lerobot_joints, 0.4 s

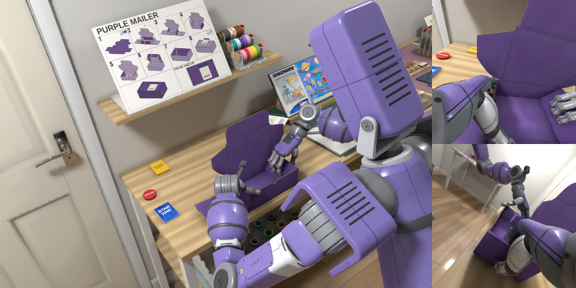R joints 76 31 -39 74 91 -81 -68, 550 -117 840, 1 16 -99, 0 99 16, 39, tips 15 23 124, 21 77 125, 4 78 125, -13 78 121. L joints 56 31 -31 105 43 -62 66, 559 65 854, 0 -70 -71, -97 -19 18, 96, tips 15 32 111, 21 -125 112, 4 -125 112, -12 -126 108. Torso joints 397. Base. Camera -283 614 1736, 72 -40 -56, -55 -83 -12
{"right_j1.pos": 75.7, "right_j2.pos": 31.2, "right_j3.pos": -38.8, "right_j4.pos": 73.6, "right_j5.pos": 90.5, "right_j6.pos": -80.9, "right_j7.pos": -67.9, "right_grip.pos": 40, "right_thumb_x.pos": 15.4, "right_thumb_y.pos": 23.4, "right_thumb_z.pos": 123.8, "right_index_x.pos": 21.0, "right_index_y.pos": 76.6, "right_index_z.pos": 124.9, "right_middle_x.pos": 4.2, "right_middle_y.pos": 77.6, "right_middle_z.pos": 124.9, "right_ring_x.pos": -12.6, "right_ring_y.pos": 78.5, "right_ring_z.pos": 121.4, "left_j1.pos": 55.9, "left_j2.pos": 31.4, "left_j3.pos": -31.3, "left_j4.pos": 104.5, "left_j5.pos": 43.3, "left_j6.pos": -62.0, "left_j7.pos": 66.2, "left_grip.pos": 100, "left_thumb_x.pos": 15.5, "left_thumb_y.pos": 32.5, "left_thumb_z.pos": 110.6, "left_index_x.pos": 21.4, "left_index_y.pos": -124.6, "left_index_z.pos": 111.5, "left_middle_x.pos": 4.2, "left_middle_y.pos": -125.3, "left_middle_z.pos": 112.5, "left_ring_x.pos": -12.4, "left_ring_y.pos": -126.0, "left_ring_z.pos": 108.4, "t1.pos": 396.6, "forward.pos": 0.0, "left.pos": 0.0, "turn_left.pos": 0.0}

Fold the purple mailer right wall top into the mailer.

{"right_j1.pos": 73.1, "right_j2.pos": 30.8, "right_j3.pos": -33.6, "right_j4.pos": 69.0, "right_j5.pos": 97.9, "right_j6.pos": -81.4, "right_j7.pos": -75.3, "right_grip.pos": 31, "right_thumb_x.pos": 15.4, "right_thumb_y.pos": 27.9, "right_thumb_z.pos": 123.0, "right_index_x.pos": 21.0, "right_index_y.pos": 69.7, "right_index_z.pos": 124.7, "right_middle_x.pos": 4.2, "right_middle_y.pos": 72.6, "right_middle_z.pos": 124.5, "right_ring_x.pos": -12.6, "right_ring_y.pos": 77.4, "right_ring_z.pos": 121.4, "left_j1.pos": 54.9, "left_j2.pos": 31.5, "left_j3.pos": -31.6, "left_j4.pos": 104.0, "left_j5.pos": 42.1, "left_j6.pos": -59.8, "left_j7.pos": 64.8, "left_grip.pos": 100, "left_thumb_x.pos": 1.5, "left_thumb_y.pos": 19.5, "left_thumb_z.pos": 116.6, "left_index_x.pos": 21.4, "left_index_y.pos": -122.6, "left_index_z.pos": 112.5, "left_middle_x.pos": 4.5, "left_middle_y.pos": -125.6, "left_middle_z.pos": 112.8, "left_ring_x.pos": -12.4, "left_ring_y.pos": -125.9, "left_ring_z.pos": 108.5, "t1.pos": 396.3, "forward.pos": 0.2, "left.pos": -0.1, "turn_left.pos": 0.0}
